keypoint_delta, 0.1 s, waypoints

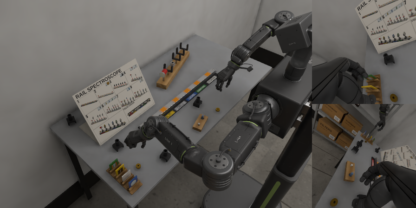R 359 931 1055, 0 100 0, -85 0 -53, 37, tips 13 14 104, 20 62 105, 5 64 105, -9 34 55, -18 33 50. L -90 931 676, 0 100 0, 97 0 -22, 37, tips 13 -14 104, 20 -63 105, 5 -65 105, -8 -34 55, -18 -33 50. Base. Camera 1113, 0 71 71, 100 1 0

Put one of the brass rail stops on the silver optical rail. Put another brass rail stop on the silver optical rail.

R499569500498499498505500503t500501501i500502500m500499500r500499501l500500501 L500569499495501504504500500t500499501i500498500m500501500r500501500l500500500 B500500500
